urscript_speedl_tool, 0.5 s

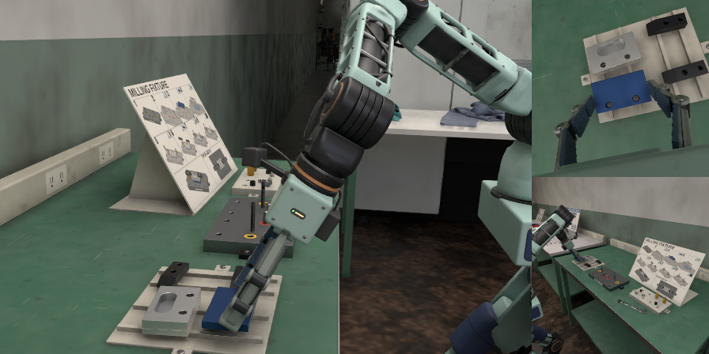R -23 337 685, -47 88 5, 12 0 99, 99. Base. Camera 387, 1 25 97, 100 -3 0

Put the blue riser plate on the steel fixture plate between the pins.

speedl(in_tool([0.068, 0.154, -0.111, 0.00, 0.00, 0.00]), a=5)
rq_move(90)
set_base([0.000, 0.000, 0.000])
